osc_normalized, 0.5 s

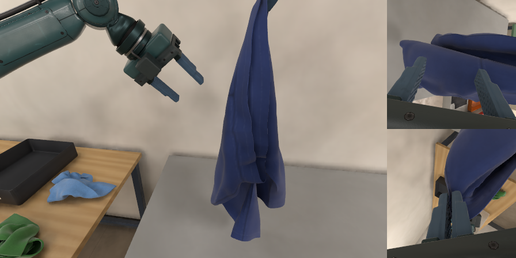R 518 -53 873, 35 51 -79, -75 -35 -56, 4. L 520 92 714, 35 -62 -70, -13 -77 62, 64. Base. Head 9 29. Camera 119 13 831, 87 13 -48, 15 -99 0

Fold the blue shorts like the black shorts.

[0.000, 0.000, 0.000, 0.000, 0.000, 0.000, 0.89, -0.192, 0.323, -0.003, -0.034, -0.109, 0.030, -0.16, 0.000, 0.000, 0.000, 0.000, 0.000]
